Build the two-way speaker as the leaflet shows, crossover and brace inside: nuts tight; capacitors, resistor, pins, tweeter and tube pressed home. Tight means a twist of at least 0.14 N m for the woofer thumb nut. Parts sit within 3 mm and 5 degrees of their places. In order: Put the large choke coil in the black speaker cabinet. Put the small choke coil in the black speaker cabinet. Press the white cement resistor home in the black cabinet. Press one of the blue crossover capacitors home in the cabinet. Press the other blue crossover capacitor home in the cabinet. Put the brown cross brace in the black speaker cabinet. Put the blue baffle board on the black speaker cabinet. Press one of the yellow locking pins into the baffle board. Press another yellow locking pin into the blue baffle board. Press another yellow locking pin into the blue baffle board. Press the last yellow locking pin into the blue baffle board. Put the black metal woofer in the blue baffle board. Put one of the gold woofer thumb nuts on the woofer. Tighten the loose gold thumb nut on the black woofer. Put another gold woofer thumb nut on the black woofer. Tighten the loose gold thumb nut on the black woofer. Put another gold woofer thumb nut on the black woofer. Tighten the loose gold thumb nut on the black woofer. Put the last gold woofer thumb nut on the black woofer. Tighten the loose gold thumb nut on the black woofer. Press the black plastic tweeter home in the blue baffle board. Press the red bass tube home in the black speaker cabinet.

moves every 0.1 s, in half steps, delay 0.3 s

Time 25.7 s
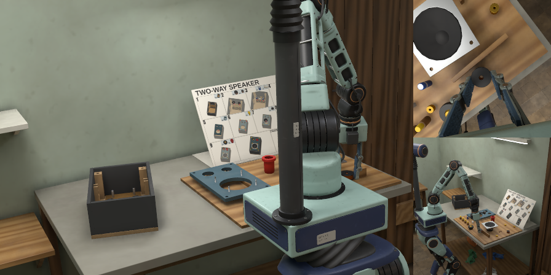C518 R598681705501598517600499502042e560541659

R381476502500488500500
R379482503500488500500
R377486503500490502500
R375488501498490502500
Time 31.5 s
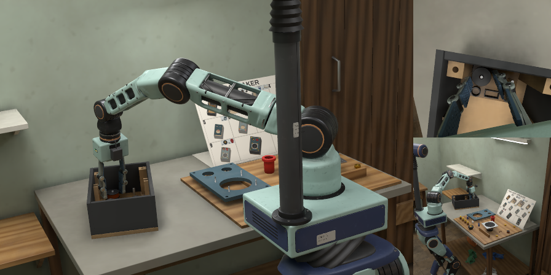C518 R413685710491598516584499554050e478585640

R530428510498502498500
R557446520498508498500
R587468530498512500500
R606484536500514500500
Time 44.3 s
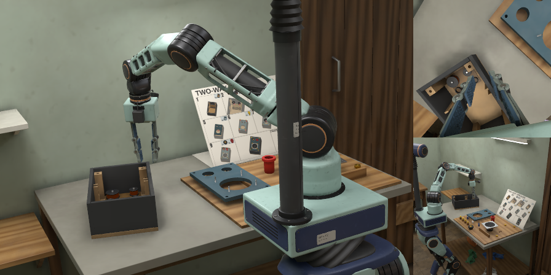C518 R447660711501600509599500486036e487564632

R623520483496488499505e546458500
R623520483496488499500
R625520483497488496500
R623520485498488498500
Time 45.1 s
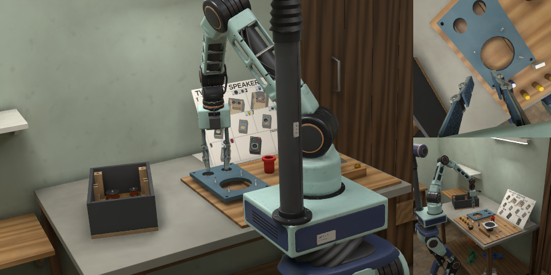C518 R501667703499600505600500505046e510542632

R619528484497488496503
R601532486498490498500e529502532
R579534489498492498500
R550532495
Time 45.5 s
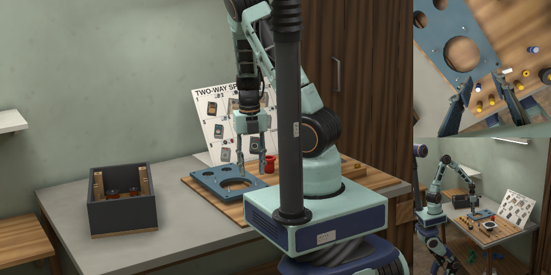C518 R531673699500600502599500515050e524537639

R524524499500498498500
R510514499
hold
hold
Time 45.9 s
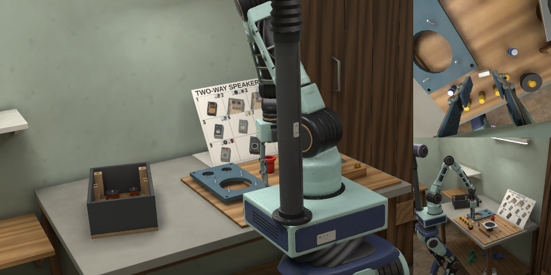C518 R542679697500600501598500519050e527538645

hold
R500514500
R500530500500502500500
R500534500
R500528500
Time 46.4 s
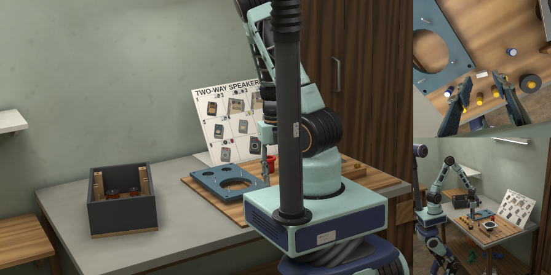C518 R543680697501600501598499519050e527539647

R500516500
hold
hold
R500500500500500500466
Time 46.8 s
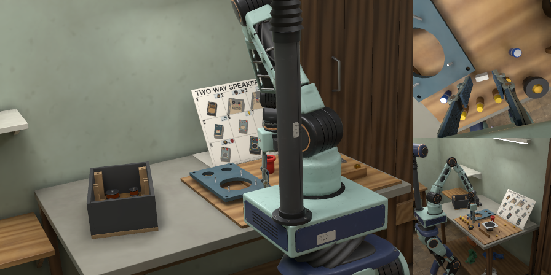C518 R543687697501600500598499518050e526543652

hold
hold
hold
hold
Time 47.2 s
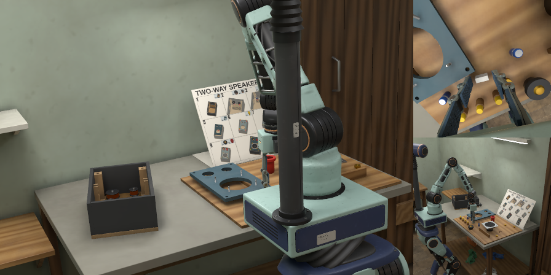C518 R543687697501600500598499519042e526543652

hold
hold
hold
R500484500
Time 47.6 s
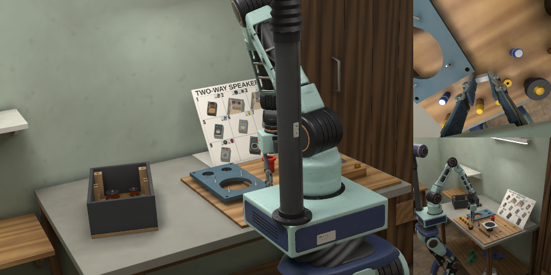C518 R543687697501600500598499519029e526543652

R496468501
R482448499
R460436502
R426438502
R398450504
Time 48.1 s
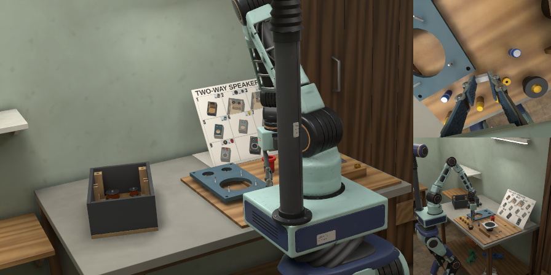C518 R543684697501600500598499519029e527541649

R384464506498502500500e456504460
R378472507e451510468
R378478505500502500500
R376480505
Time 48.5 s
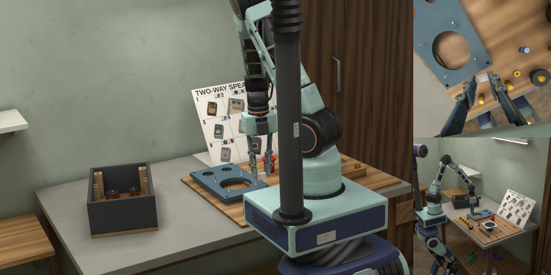C518 R528671697501600501598499518029e523536637

R378480505
R378480507
R380482507500502502500
R379482505
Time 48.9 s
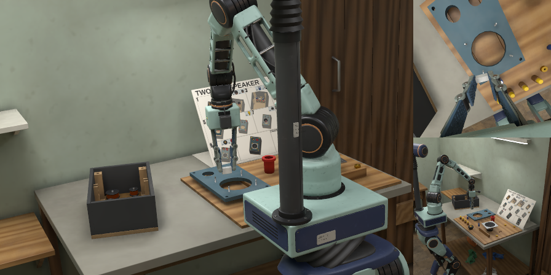C518 R501666699502600501599498517029e513540631

R378480505e451538497
R378480505e449544499
R376480505
R380484507500502502500
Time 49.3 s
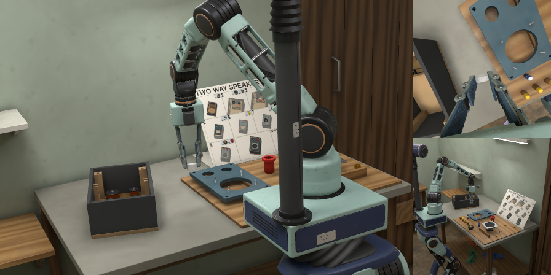C518 R471661700501600500599499516029e500548630

R378486507
R382490506
R394498507
R414508506
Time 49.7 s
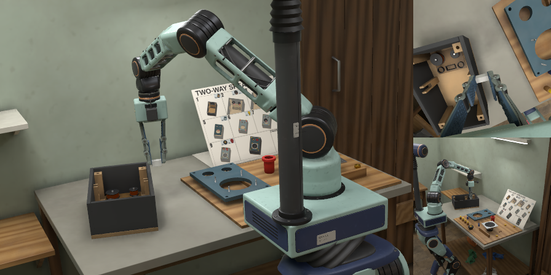C518 R448657701501600500599499515029e492557631

R444516504
R472518502
R490512501
hold
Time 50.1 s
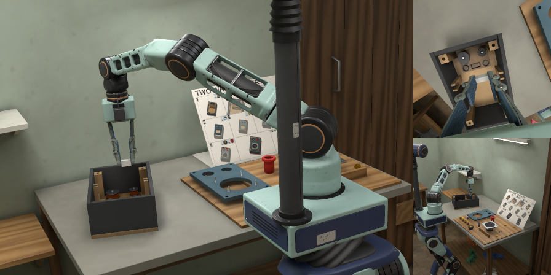C518 R425657703501600500599499515029e483572638

hold
hold
R500510500
R502526500
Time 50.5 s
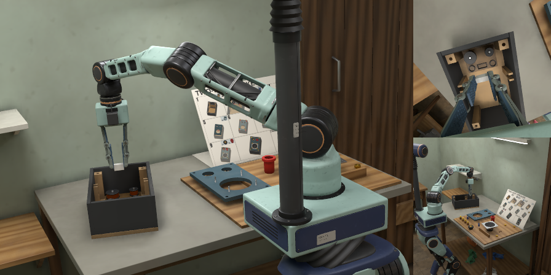C518 R421660703500600500599500515029e482576640

R500548500500502500500
R500562500
R500572500e483530496
R500572500
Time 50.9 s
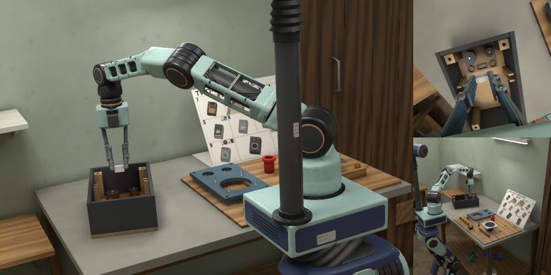C518 R422662703500600500599500515029e482576640

R498562500
R500548502
R500532502
R500520500
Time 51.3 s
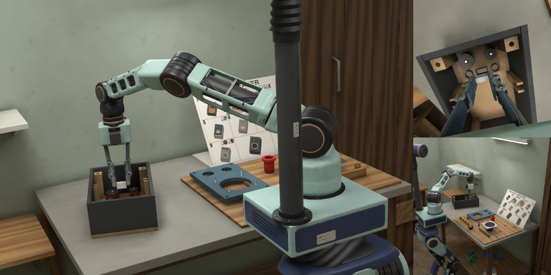C518 R422679703500600500599500514029e478584640

hold
R500504500
hold
hold
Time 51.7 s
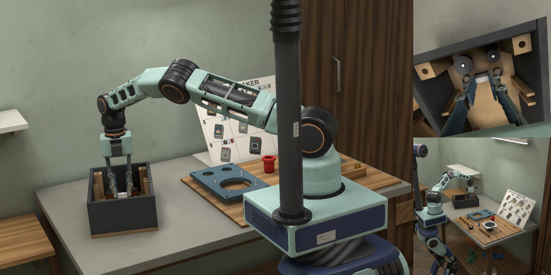C518 R422685703500600500599500514029e478586641

R500510500
R500516500
R500522500
R500526500
hold
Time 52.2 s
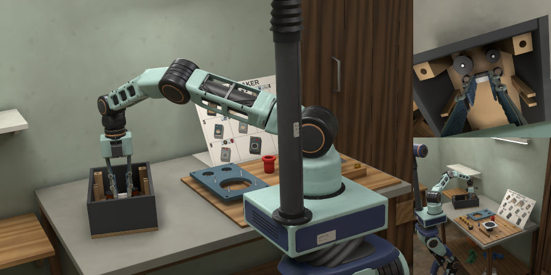C518 R422685703500600500599500514029e478586641

hold
R500506500
R500498500
R500496500
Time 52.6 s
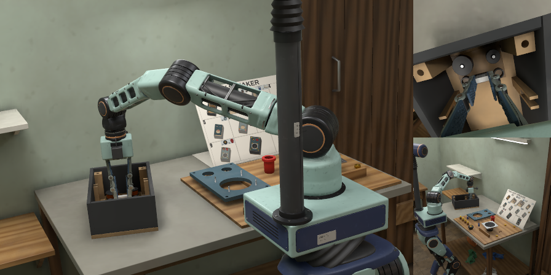C518 R422687703500600501599500514029e478587641

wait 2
R500500500
R500502500500500500510
R500504500500500500507
hold
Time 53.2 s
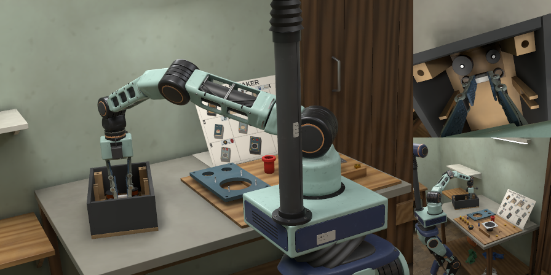C518 R422686703500600500599500514029e478587641

hold
R500502500
hold
hold
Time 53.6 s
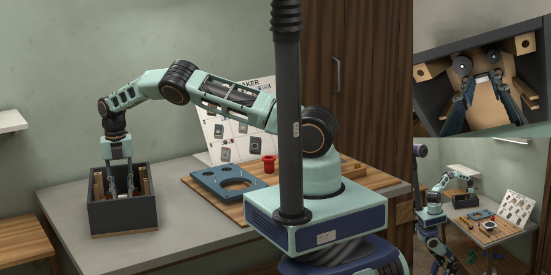C518 R422687703500600500599500514036e478587641

R500488500
R502468500
R508436501
R518412501502500500500
R540402500502502500500
R565406503502502500500e534416467
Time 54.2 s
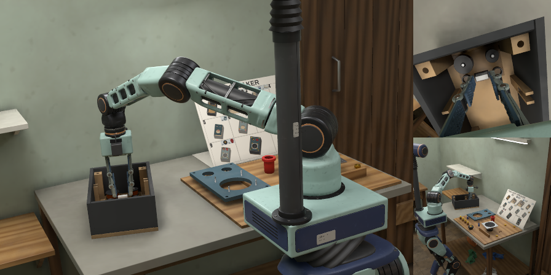C518 R422682703500600500599500514036e478585641

R590422506504504499500
R606446506506506499500
R618468506506506499500
R622482507506506499500
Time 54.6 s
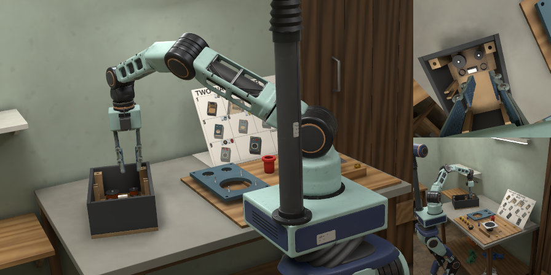C518 R435660704499600503599500512036e486565633

R624490509506506499500
R622494507506504499500e550452481
R622496507506504497500
R624496507506506497500
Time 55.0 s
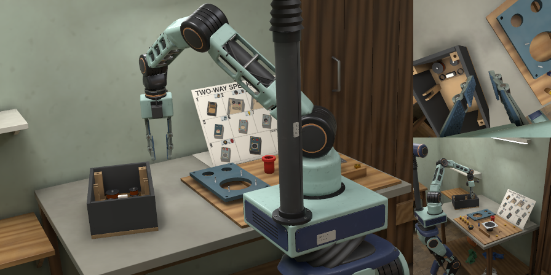C518 R458655705499600508600501508036e496552628

R624494509506506497500
R624496509506506499500
R622496507506506499500
R624496507506506497500
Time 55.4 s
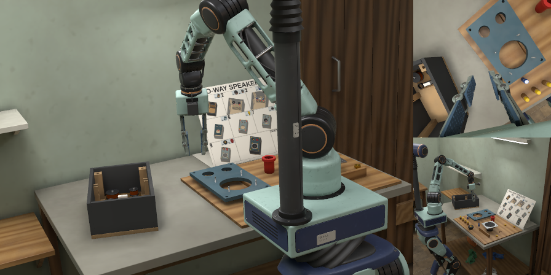C518 R488654706499599513600500504036e511539625

R624494507506506497500e552476495
R620496508506506499500e550480497
R620498508508506499500
R624502507508506497500
